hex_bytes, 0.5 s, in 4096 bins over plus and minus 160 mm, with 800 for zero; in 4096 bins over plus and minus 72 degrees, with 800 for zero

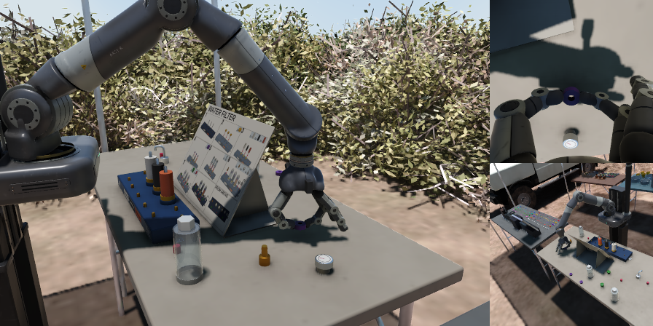R 137 481 927, 0 100 0, 98 0 19, 24, tips 0 -25 157, 30 109 168, 0 22 159, -30 109 168. Base. Camera 518, -1 31 95, 100 2 0

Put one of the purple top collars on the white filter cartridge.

8547AF2527FF7FE7ECF0480080080080078A84380080080080078984A800800800
